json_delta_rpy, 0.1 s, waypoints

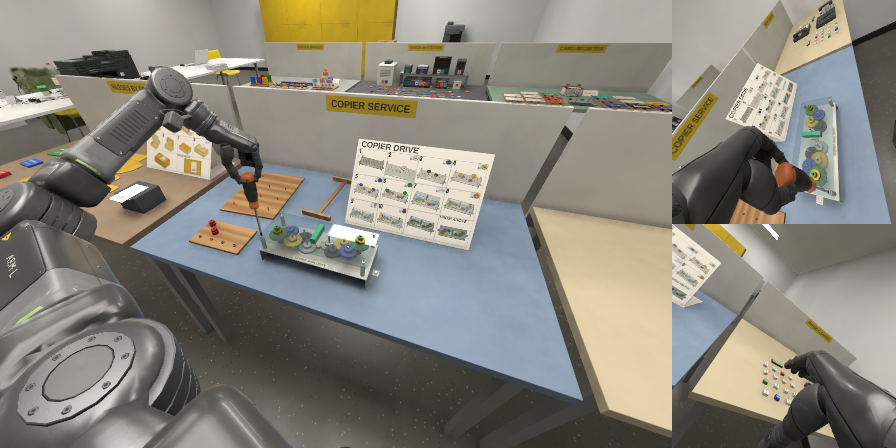R 406 -410 223, 42 2 -91, 91 5 42, 96, tips 15 -12 123, 21 106 124, 4 106 125, -13 107 122, -28 104 102. L 380 556 290, 0 0 -100, -79 62 0, 12, tips 14 -26 124, 16 -61 125, 7 -45 62, -11 -43 56, -22 -42 51. Base. Head 37 38. Camera 81 53 590, 60 47 -64, 60 -80 -2

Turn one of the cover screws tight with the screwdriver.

{"right": {"position": {"x": -0.7, "y": -0.9, "z": -0.1}, "rotation": {"roll": -0.2, "pitch": -0.5, "yaw": 0.1}, "thumb": {"thumb_x": -0.1, "thumb_y": 0.1, "thumb_z": 0.0}, "ring": {"ring_x": 0.0, "ring_y": -0.1, "ring_z": 0.0}}, "left": {"position": {"x": 0.6, "y": 0.3, "z": 1.4}, "rotation": {"roll": -0.1, "pitch": -0.1, "yaw": 4.4}, "grip": 0.00, "thumb": {"thumb_x": 1.1, "thumb_y": -9.7, "thumb_z": -2.0}, "index": {"index_x": 1.1, "index_y": 7.3, "index_z": -2.2}, "middle": {"middle_x": -0.1, "middle_y": -0.1, "middle_z": 0.9}, "ring": {"ring_x": 0.8, "ring_y": -0.2, "ring_z": 0.6}, "little": {"little_x": 0.7, "little_y": 0.9, "little_z": 0.0}}, "base": {"forward": 0.4, "left": 0.0, "turn_left": -0.1}, "head": {"pan": -0.5, "tilt": 0.3}}
